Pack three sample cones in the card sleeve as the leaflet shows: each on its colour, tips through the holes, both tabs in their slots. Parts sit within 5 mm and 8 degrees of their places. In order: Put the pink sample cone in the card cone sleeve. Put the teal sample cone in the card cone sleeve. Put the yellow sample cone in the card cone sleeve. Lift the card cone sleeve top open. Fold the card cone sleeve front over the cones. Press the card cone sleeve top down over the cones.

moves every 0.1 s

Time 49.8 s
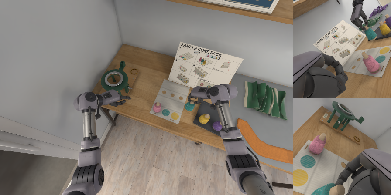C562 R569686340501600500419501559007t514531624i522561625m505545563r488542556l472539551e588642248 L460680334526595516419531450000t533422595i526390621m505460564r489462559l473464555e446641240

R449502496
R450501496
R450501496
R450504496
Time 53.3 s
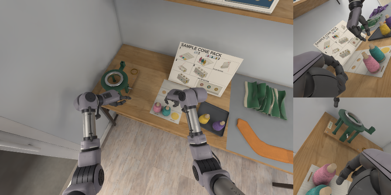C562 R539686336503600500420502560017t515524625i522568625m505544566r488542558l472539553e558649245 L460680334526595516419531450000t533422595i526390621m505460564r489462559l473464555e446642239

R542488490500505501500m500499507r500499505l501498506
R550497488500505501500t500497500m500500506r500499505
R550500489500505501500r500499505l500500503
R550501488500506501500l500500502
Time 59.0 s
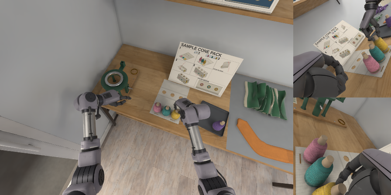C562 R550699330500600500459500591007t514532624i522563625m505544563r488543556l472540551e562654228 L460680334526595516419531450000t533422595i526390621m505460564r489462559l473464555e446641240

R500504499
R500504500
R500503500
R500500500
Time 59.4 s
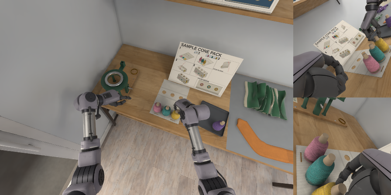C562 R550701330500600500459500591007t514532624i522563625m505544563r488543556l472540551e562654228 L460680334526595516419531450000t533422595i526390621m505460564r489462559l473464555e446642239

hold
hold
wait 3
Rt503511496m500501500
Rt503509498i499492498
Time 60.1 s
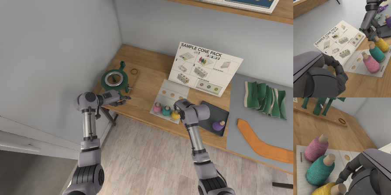C562 R550700330500600500459500591007t514532624i522563625m505545563r488543556l472540551e562654228 L460680334526595516419531450000t533422595i526390621m505460564r489462559l473464555e446642239

Rt502497501i500506502m500500502r500500501
Rt501480503i502521503m500499505r500499503l500500502
Rt499465501i503535500m500498507r500498506l500499504
Rt499461497i503530498m500499508r500498508l500499506
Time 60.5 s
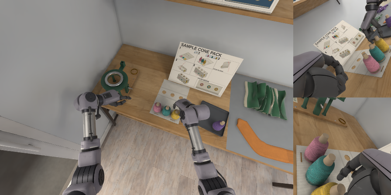C562 R550701330500600500459500591036t515514627i524585629m505544568r488541559l472539553e562654228 L460680334526595516419531450000t533422595i526390621m505460564r489462559l473464555e446642239

Ri502519497m500500506r500498507
Ri501509498m500500504l500499504
Rr500500502l500499503
hold
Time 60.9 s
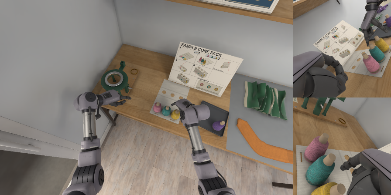C562 R550701330500600500459500591070t515488623i526604625m505543574r489540566l473538559e562654228 L460680334526595516419531450000t533422595i526390621m505460564r489462559l473464555e446642239

hold
hold
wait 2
R500484500t500506501i499495501
R498468502500499500500t500509501i499491501
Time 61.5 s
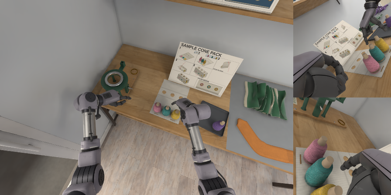C562 R550696330500600500459500591066t515491624i526602625m505543574r489540566l473538559e562654228 L460680334526595516419531450000t533422595i526390621m505460564r489462559l473464555e446641240

R489462514500492500500t500511501i499489501
R476463527500483501500t500511499i499490500
R465472538499476501500t500511494i499490495
R459482544499471500500t500511490i499490491
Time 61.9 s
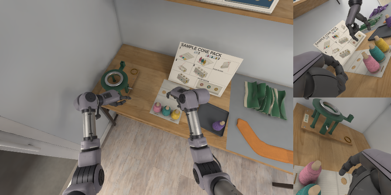C562 R539683342500600500436500577043t515507621i524586623m505543574r489540566l473538559e558650243 L460680334526595516419531450000t533422595i526390621m505460564r489462559l473464555e446642239

R457488547500469500500t500510486i499491487
R459489545500471500500t500504493i500496493
R463490540500474500500t500504494i500496493
R470492533500479501500t500501500i500499500
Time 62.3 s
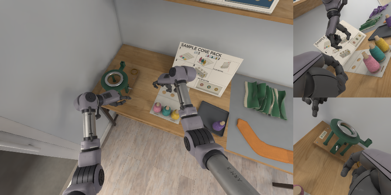C562 R522679361500600499410501544031t515515610i524578611m505543574r489540566l473538559e548632270 L460679334526595516419531450000t533422595i526390621m505460564r489462559l473464555e446642239

R478495523501485501500t501505499i500496499m500500498r500500498l500500499
R486496515501490500500t500501499i500498499m500501500r500500499l500499500
R492499507t500502499
Rt500503500i500497499m500500498r500500498l500500498
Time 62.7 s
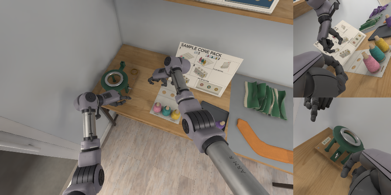C562 R517677366500600500405500532028t515517609i524576610m505544574r489540565l473537559e544616282 L460679335526595516419531450000t533422595i526390621m505460564r489462559l473464555e446642239

R500501500500500500500t500500499i500500499m500499500r500500501l500501500
Rt500499499i500501499m500500501l500500501
hold
Rm500500501 B500500499
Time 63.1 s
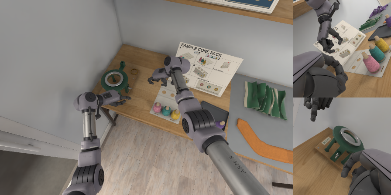C562 R517677366500600500405500532028t515517608i524576609m505544574r489540566l473537560e544616283 L460680334526595516419531450000t533422595i526390621m505460564r489462559l473464555e446642239

B504499489
B509498472
B515497455
R502499501 B519496445
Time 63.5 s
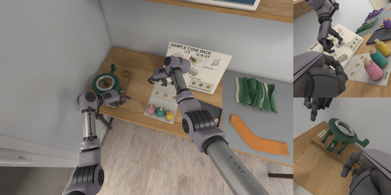C562 R524675372500600500406500533028t515517608i524576609m505543575r489540566l473537560e549613288 L467677341526595516418531451000t533422595i526390621m505460564r489462559l473464555e451639243

B520495442
B517496450
B511497465
B505499484
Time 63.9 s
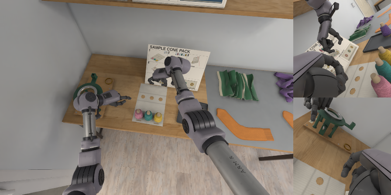C562 R519676368500600500406500533028t515517608i524576609m505543575r489540566l473537560e545615284 L461678336526595516418531451000t533422595i526390621m505460564r489462559l473464555e446640241

hold
hold
hold
hold
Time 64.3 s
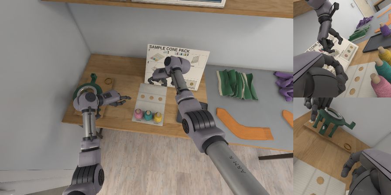C562 R517676367500600500405500532028t515517608i524576609m505543575r489540566l473537560e545615284 L460678336526595516419531450000t533422595i526390621m505460564r489462559l473464555e446640241

hold
hold
R500501500 L500501500
R500505500e500505500 L500505500e500505500
R500511500e500512500 L500511500e500512500
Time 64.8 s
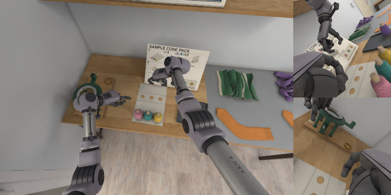C562 R517677367500600500405500532028t515517608i524576609m505543575r489540566l473537560e545614284 L460679336526595516419531450000t533422595i526390621m505460564r489462559l473464555e446640241

R500518499e500519500 L500518500e500518500
R500523500e500520501 L500523500e500521500
R500528500e500519502 L500527500e500522500
R500524500e500519501 L500524500e500521500
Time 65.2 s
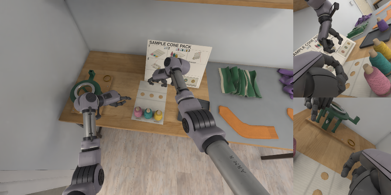C562 R512682371500600499405500530028t515517608i524576609m505543575r489540566l473537560e541617288 L456684338526595517420531449000t533422595i526390621m505460564r489462559l473464555e444643243

R500521500e500520500 L500521500e500521500
R500519501e500520500 L500520500e500520500
R500521500e500521500 L500521500e500521500
R500520500e500522500 L500520500e500521500
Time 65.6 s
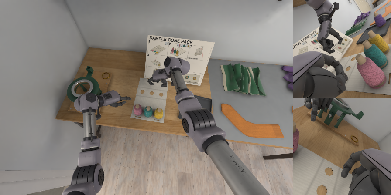C562 R514680373500600499406500533028t515517608i524576609m505543575r489540566l473537560e541615290 L457682342526595516418531451000t533422595i526390621m505460564r489462559l473464555e442641247

R500521500e500521500 L500521500e500521500
R500521500e500521500 L500521500e500521500
R500520500e500520500 L500520500e500520500
R500519500e500520500 L500519500e500520500
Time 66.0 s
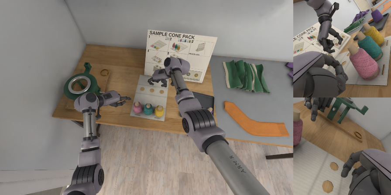C562 R521680367500600500405500532028t515517608i524576609m505543575r489540566l473537560e549615284 L464682335526595516419531450000t533422595i526390621m505460564r489462559l473464555e451641240

R500520500e500520500 L500520500e500520500
R500519500e500520500 L500519500e500520500
R500520500e500521500 L500519500e500521500
R500517500e500523499 L500517500e500521500
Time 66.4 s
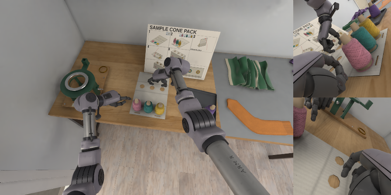C562 R517679369500600499405500532028t515517608i524576609m505543575r489540566l473537560e545614286 L460681337526595516419531450000t533422595i526390621m505460564r489462559l473464555e447640242

R500512500e500521498 L500512500e501518500
R500506500e500511499 L500506500e501510500
hold
hold
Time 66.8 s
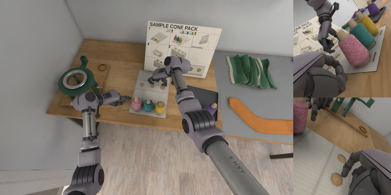C561 R519675370500600500405500532028t515517608i524576609m505543575r489540566l473537560e547613287 L462677338526595517419531450000t533422595i526390621m505460564r489462559l473464555e449639243

hold
hold
hold
R500504500 L503503498
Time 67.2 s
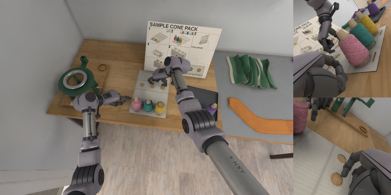C561 R519675370500600500405500532028t515517608i524576609m505543575r489540566l473537560e547613287 L462677338526595516419531450000t533422595i526390621m505460564r489462559l473464555e449639243

R500508500 L507507496500499500500
R500511500 L509510495500498500500
R500513501 L508511496
R499512501501500500500 L505510498500499500500
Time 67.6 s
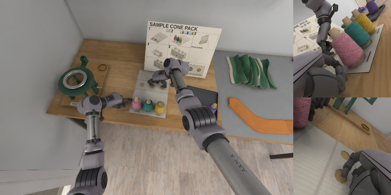C561 R518680370500600499405500532028t515517608i524576609m505543575r489540566l473537560e546610289 L465681336526595517420531448000t533422595i526390621m505460564r489462559l473464555e451641241

R500510501 L501509500
R500508499 L500507500
R500504500 L500504500
R500505499 L500504500
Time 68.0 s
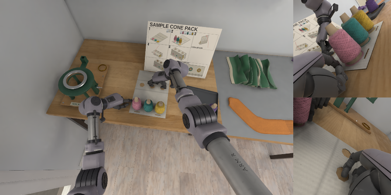C561 R518682371500600500405500532028t516517608i524576609m505543575r489540566l473537560e546609290 L465684336526595517420531448000t533422595i527389621m505460564r489462559l473464555e452641240

R500504499i500501501 L500505499
L500504499
Rt499499501i500501502 Li500502501
R500503498i500502502 Li500503501
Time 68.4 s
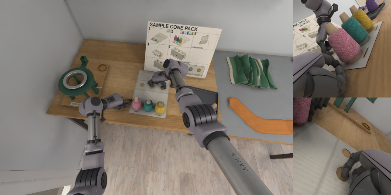C561 R518682371500600500405500532028t516516608i524575609m505543575r489540566l473537560e546608290 L465684336526595517421532448000t533422595i527388620m505460564r489462559l473464555e451641240

L500503499
R501503498 Li500504501
Ri500503502 Li500504502
hold
Rt499499501i500503502 Li500505502
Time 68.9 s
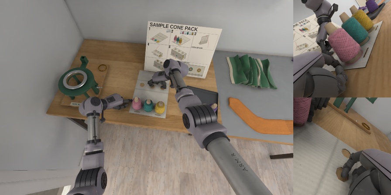C561 R518682371500600500405500532028t516517608i524575609m505543575r489540566l473537560e546608290 L465684336527595518421532448000t533422595i527388621m505460564r489462559l473464555e451641240

Rt499502501i500501502
Rt500506501i500496501
Rt500506500i500495500 L500504499i499505502
Rt500505500
Rt500499500i499495500 Li499506502
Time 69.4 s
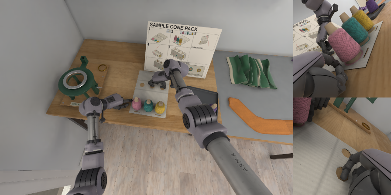C561 R518682371500600500405500532021t515521608i523571609m505543575r489540566l473537560e546608290 L466684336527595518421532448000t533422595i527389621m505460564r489462559l473464555e451641240

Ri500495500
Li499506503
Ri499496500
Rt500502500i500499500 Li499507503
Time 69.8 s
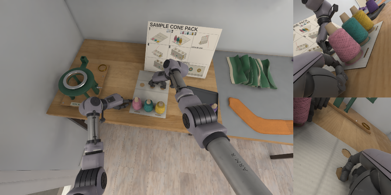C561 R518682371500600500405500532020t515520608i523566609m505543575r489540566l473537560e546608290 L465684336527595518421532448000t533422595i527389621m505460564r489462559l473464555e451641240

Rt501505500i500497499m500500498r500500498l500501498 Li499505502
Rm500500497r500500497l500500498
Rt500505499i499495498m500500497r500500497l500500497
Rt500505499i499493498m500500497r500500497
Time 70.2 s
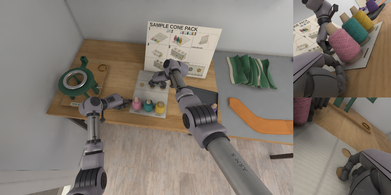C561 R518682371500600500405500532019t516522608i523568609m505543571r489540563l473537557e546608290 L465684336527595518421532448000t533422595i527389621m505460564r489462559l473464555e451641240

Rt500506499m500500497r500500497l500500498
hold
R500501498500499500500t500508498i499491497m500500497r500501498l500500498
R500498498501499500500
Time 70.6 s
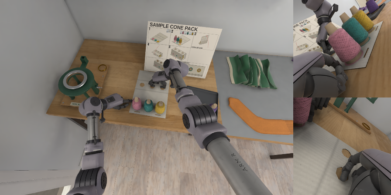C561 R518682371500600501405500531019t516522609i523567610m505543568r489541560l473537555e546609289 L465684336527595518421532448000t533422595i527389621m505460564r489462559l473464555e451641240

R499492497503500499500t500510497i499490496m500500497r500501498l500501498 Li499505501
R499486497505500499500i499489495m500500497r500501498l500501498
R499481495508499499500 Li499507501
R498476492510499498500t501511496m500501498r500501498l500501498 L500503499i499508502
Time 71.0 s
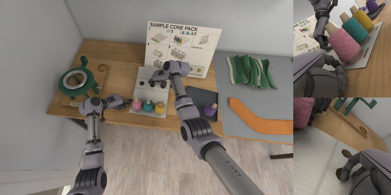C561 R518675370502599511405499531019t515522609i523567610m505544565r488542558l473538553e546620282 L466684337527595518421532448000t533422595i527389620m505460564r489462559l473464555e451641240

R498474488510500498500
R498475487510500499500 Li499508502
R497476484510500498500 L499504499i499508503
R496478482510500498500m500501499r500501499l500501499 Li499508503
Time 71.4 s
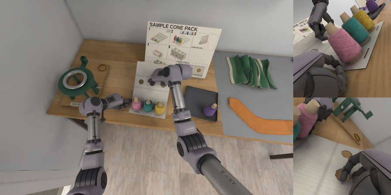C561 R517663364505596526405497531019t515522609i523567610m505545564r488542557l472539551e544631270 L466684337527595518421532448000t533422595i526390621m505460564r489462559l473464555e451641240

R496482483508499499500
R497487484507499499500
R497491487505500499500
R498494490503500499500 Li499508503
